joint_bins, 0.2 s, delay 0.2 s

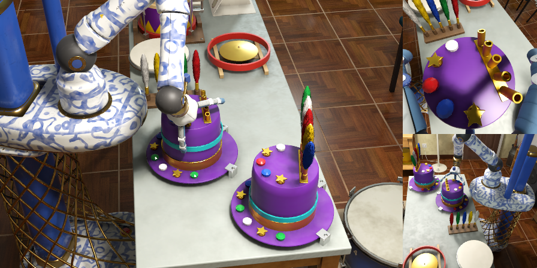R joints -22 46 -53 134 75 81 -56, 366 40 176, 4 69 -72, 85 -40 -34, 142, tips 0 -104 130, 92 52 132, -90 53 132. Torso joints 586. Base. Camera 685 -1323 1260, -16 75 -64, 98 19 -2

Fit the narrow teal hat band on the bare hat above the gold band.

154 147 143 113 125 147 116 255 128 128 128 128 128 128 128 128 129 128 128 128 128
